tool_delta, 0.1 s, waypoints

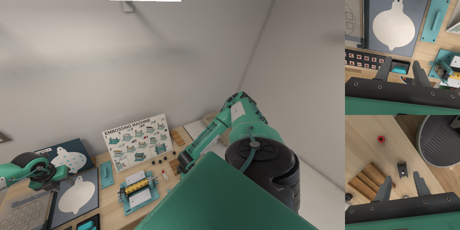R 71 779 310, 0 100 0, -5 0 -100, 47. L -498 619 208, -1 100 1, 89 0 45, 47. Base. Camera 843, 0 66 75, 100 0 0

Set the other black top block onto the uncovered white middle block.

R500500504500500500500 L499500499499500500500 B500499500
